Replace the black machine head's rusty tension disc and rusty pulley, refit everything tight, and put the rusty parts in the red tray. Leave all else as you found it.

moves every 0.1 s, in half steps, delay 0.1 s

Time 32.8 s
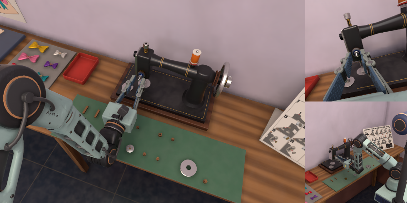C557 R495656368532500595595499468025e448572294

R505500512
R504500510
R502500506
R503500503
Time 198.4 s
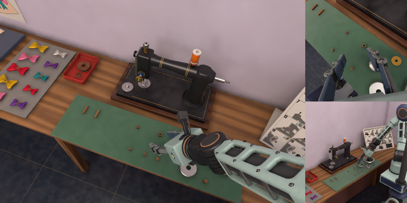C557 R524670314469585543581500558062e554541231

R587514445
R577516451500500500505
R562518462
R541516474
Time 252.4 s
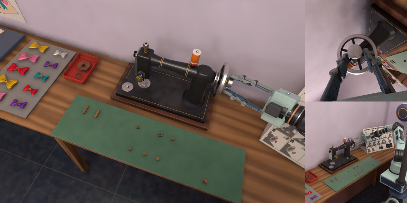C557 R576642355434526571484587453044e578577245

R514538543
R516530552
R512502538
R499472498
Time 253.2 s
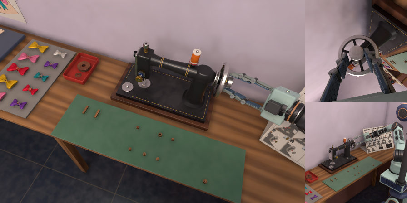C557 R576641356434527570485587453044e577576246

R516544539
R519532552
R513502536
R499472498
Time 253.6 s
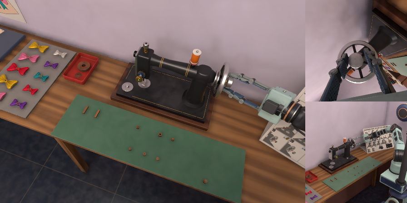C557 R578646363433526570484587453044e578585253

R484458458
R482468449
R488496465
R503526503
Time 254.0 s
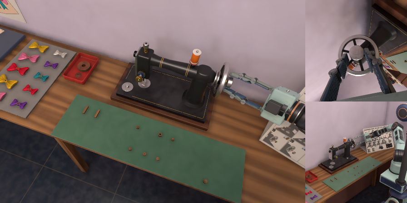C557 R575641356434527570485587453044e577576246

R516544542
R518530551
R512502535
R499472498
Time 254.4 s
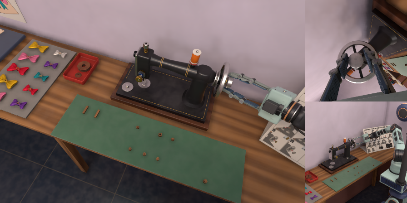C557 R578646363433526570484587453044e578585253

R486460459
R484470451
R488496465
R500526503
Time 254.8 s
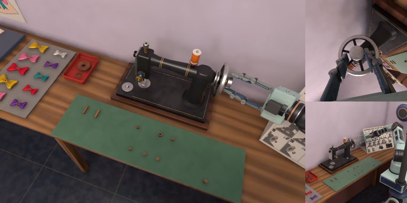C557 R576641356434527570485587453044e577576246

R514544541
R518532551
R512502535
R499472498
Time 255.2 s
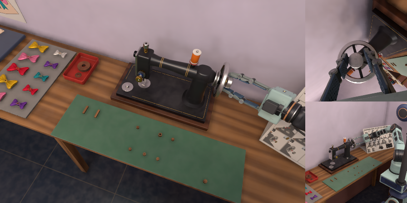C557 R578646363434526570484587453044e578584253

R486460459
R484468451
R490496467
R501526502
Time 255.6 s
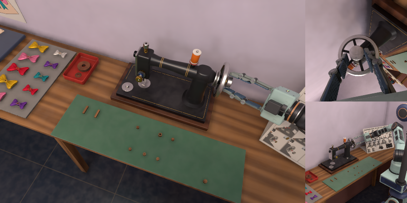C557 R575641356434527570485587453044e577576246

R514544541
R518532551498500501500
R512502535
R499472498
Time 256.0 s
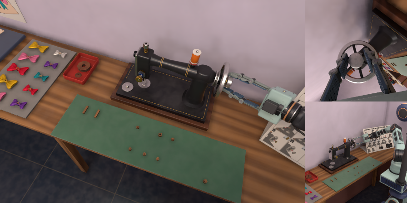C557 R578646363434526570484587453044e578584253

R486460459
R484468451
R488496465
R501526502
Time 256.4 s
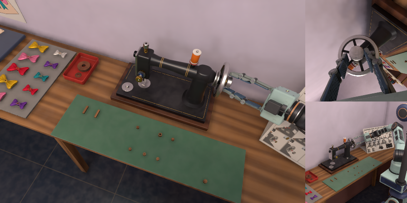C557 R575641356434527571484587453044e577576246

R514544541
R518530551
R512502535
R499472498
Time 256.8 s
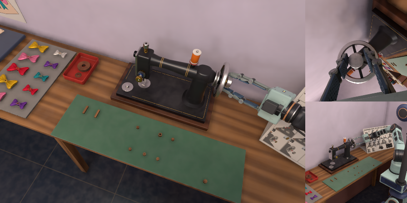C557 R578646363434526570484587453044e578584253

R486458459
R484470451
R488496465
R503526503
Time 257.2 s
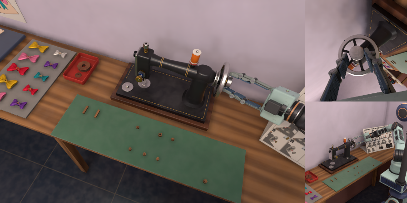C557 R575641356434526571484587453044e577576246

R514544541
R516530549
R512502535
R499472498
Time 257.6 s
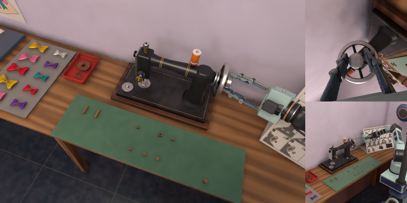C557 R578646363434526570484587453044e578584253

R486460459
R482468449
R490496467
R500526503
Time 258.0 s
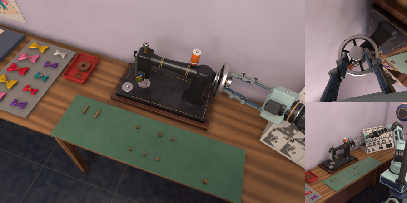C557 R575641356434527571484587453044e577576246

R514544541
R518532551
R513502536
R502478511
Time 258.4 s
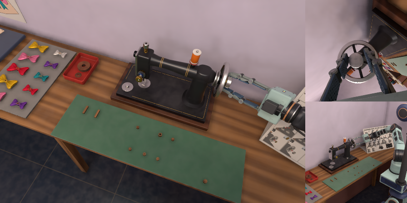C557 R578646363434526570484587453044e577584253

R494476487
R492482478
R491490481
R495498488
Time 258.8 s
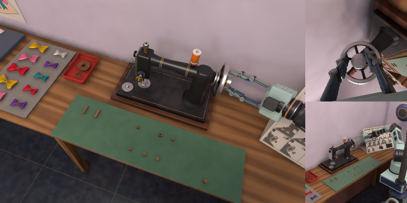C557 R577644361434527571484587453045e577580251

hold
hold
hold
hold
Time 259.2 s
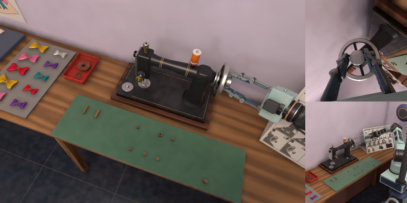C557 R577644360434526571484587453044e577581250

R500500497
R496492483
R489484470
R491494471
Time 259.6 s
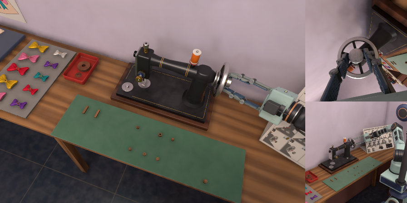C557 R575642357434526571484587453044e577577247

R496512490
R508530525
R516542549
R515524551
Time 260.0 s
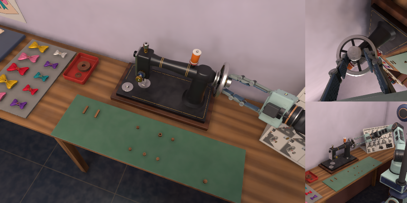C557 R577645360434525571484587454046e578582250

R509496532496502498500
R498478504
R494480481
R494488481
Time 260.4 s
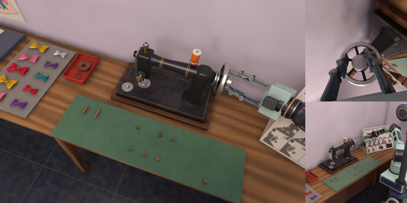C557 R577644362434527571484586452045e577581252

R495498486501500502460
R498502491498500501460
R500504494498500501460
R500500497500498500490
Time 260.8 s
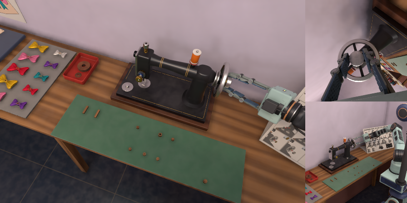C557 R576644360435527571484587453039e577580250

R502500499496498501490
R502500499484500506490
R500500497471500509500
R502500499462500512500
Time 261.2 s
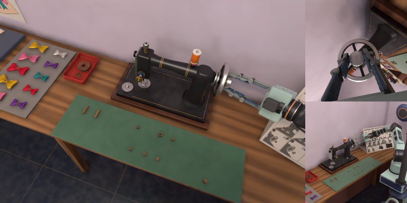C557 R576644361434531568481581444039e576579253

R500500497461498513500
R500498497461500513500
R502498499464500513500
R502500499478500508500
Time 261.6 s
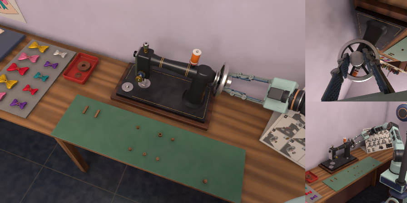C557 R577644360430543557475560424038e572579260

R500500500
hold
hold
R500500500498500501514
hold
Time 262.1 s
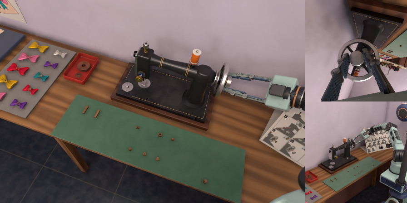C557 R577644360429543556474558422038e572579261

hold
R500500500
R506500498
R516500494
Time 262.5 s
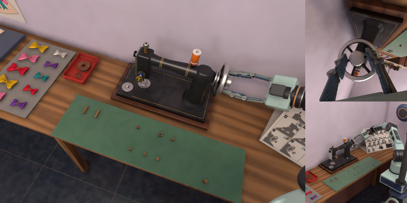C557 R577644360429543555474557422052e572580261

R522498486502498496500
R523494477505494493500
R519486467506492489507
R514482458510486484500
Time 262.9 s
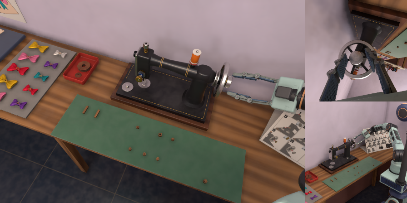C557 R581643357429545555478560423052e573579259

R500476452511482480513
R488476450513480475500
R481472448515478474507
R481472448513478475500
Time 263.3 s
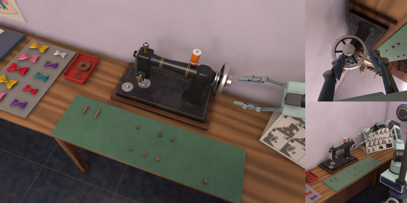C557 R581638346431552550499569427067e570567253

R482474446513478475507
R481472448515476474500
R481472448513476475507
R481472448513478475500
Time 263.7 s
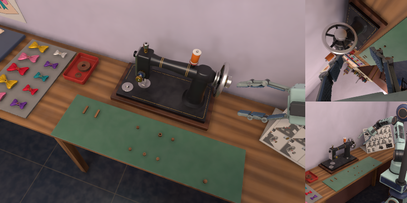C557 R576632334434560545525574437080e564554245

R485476452512480477505e471452461
R486478459510482481500
R489484470508486485500
R492488478505490490500
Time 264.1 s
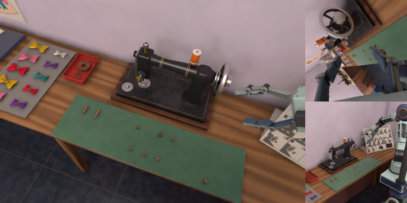C557 R573627324438567541545573449088e558545238

R495492486503494495500
hold
R500500500500500500505
hold
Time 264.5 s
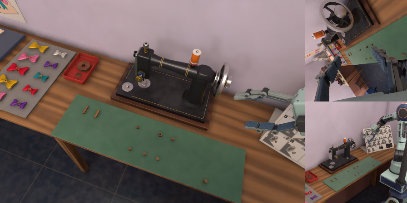C557 R572625322440569541550572452088e556543236

hold
R500500500498500501497
hold
hold
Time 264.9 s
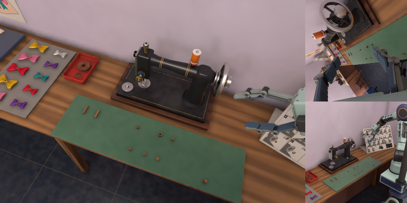C557 R572625322439569540549572451091e557544237

hold
hold
hold
hold
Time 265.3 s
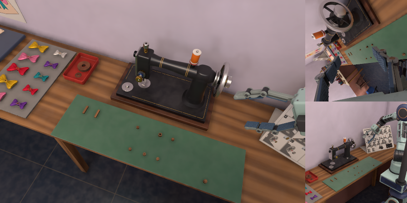C557 R572625322439569540549572451090e557544237

hold
hold
hold
hold
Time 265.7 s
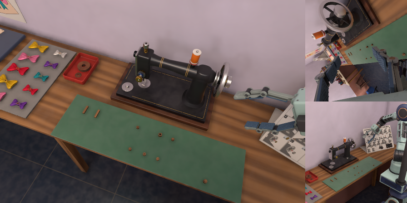C557 R572625322439569540549572451090e557544237

done
